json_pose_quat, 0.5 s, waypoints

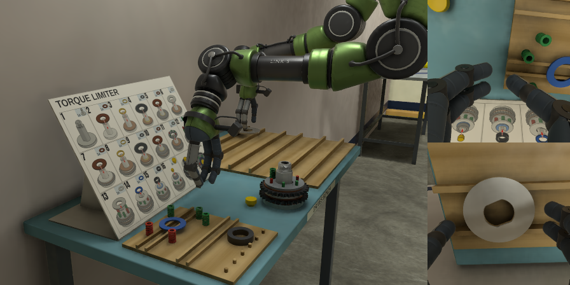R 583 -302 56, 0 0 -100, -3 100 0, 95, tips 0 -57 145, 12 56 147, -12 56 147. L 417 315 81, -1 -1 -100, 4 100 -1, 15, tips 0 17 145, 12 -15 146, -12 -16 147. Base. Camera 14 1018 392, 46 -85 -28, -88 -47 0
{"right": {"position": [0.583, -0.302, 0.056], "rotation": [0.000, -0.015, 1.000, 0.002], "gripper": 0.095, "thumb": [0.000, -0.057, 0.145], "index": [0.012, 0.056, 0.147], "middle": [-0.012, 0.056, 0.147]}, "left": {"position": [0.417, 0.315, 0.081], "rotation": [0.003, -0.018, -1.000, 0.004], "gripper": 0.015, "thumb": [0.000, 0.017, 0.145], "index": [0.012, -0.015, 0.146], "middle": [-0.012, -0.016, 0.147]}, "base": [0.000, 0.000, 0.000]}

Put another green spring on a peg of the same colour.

{"right": {"rotation": [0.000, -0.014, 1.000, 0.002], "index": [0.012, 0.055, 0.147]}, "left": {"position": [0.460, 0.377, 0.061], "rotation": [0.001, -0.029, -1.000, -0.001], "thumb": [0.000, 0.016, 0.145], "middle": [-0.012, -0.015, 0.147]}}
